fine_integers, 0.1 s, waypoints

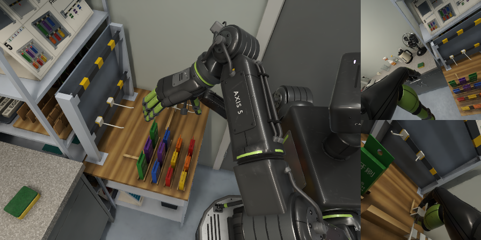R 460 -469 127, 13 -26 -96, 94 -26 20, 7, tips 15 30 124, 15 61 125, 6 44 67, -10 40 60, -21 40 54. L 422 -66 583, 0 0 -100, -100 0 0, 96, tips 15 12 123, 21 -106 124, 4 -106 125, -13 -107 122, -28 -104 102. Base. Camera 418 304 1044, -2 -59 -80, -100 -2 4
46023,-46854,12734,22896,16984,-692,715,1531,3040,12398,1549,6121,12501,648,4388,6727,-955,3969,5957,-2119,3963,5412,42177,-6633,58283,-22214,22211,33,9600,1504,1199,12309,2109,-10565,12424,399,-10619,12530,-1253,-10690,12154,-2814,-10437,10222,0,0,0

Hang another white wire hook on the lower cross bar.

52389,-48340,16306,23060,16471,-1051,0,1608,4247,12043,1742,4903,12099,649,4387,6405,-960,4027,5778,-2117,4062,5243,42169,-6664,58272,-22215,22215,18,9600,1504,1199,12309,2109,-10565,12424,399,-10619,12530,-1253,-10690,12154,-2814,-10437,10222,4,-1,1
